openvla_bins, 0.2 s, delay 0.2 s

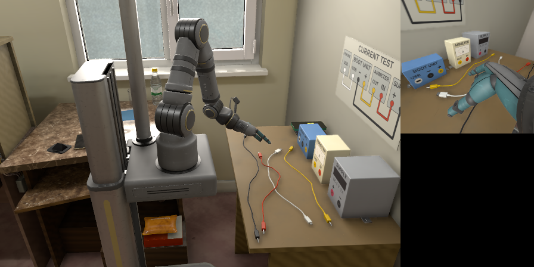R 231 14 1245, 65 41 63, 50 39 -77, 61, tips 13 -10 103, 13 89 104, 5 37 62. Base. Camera 693, -3 -88 -47

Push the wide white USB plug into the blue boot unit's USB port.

128 128 128 128 128 128 192 128 128 128 128 128 128 128 128 128 152 127 130
